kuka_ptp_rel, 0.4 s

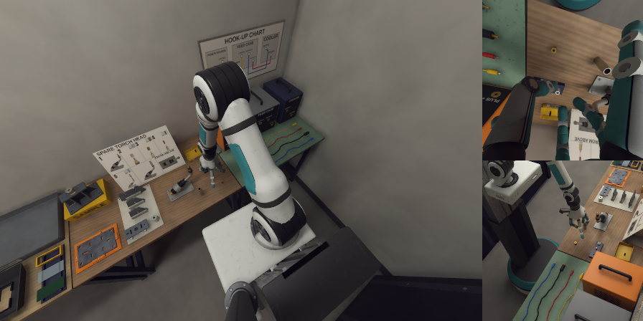R joints -8 37 121 1 12 -48, 526 66 187, 16 3 -99, 57 81 11, 38, tips 0 -27 147, 113 -36 129, 16 22 147, -16 22 147, -110 -36 132. Torso joints 892. Base. Camera 5 153 1006, 49 -27 -83, -48 -88 0

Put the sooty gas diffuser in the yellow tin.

PTP_REL {A1 -7.12, A2 -4.13, A3 -3.81, A4 -0.98, A5 2.44, A6 8.39}
SET_little({little_x -0.5, little_y 0.2, little_z -0.7})
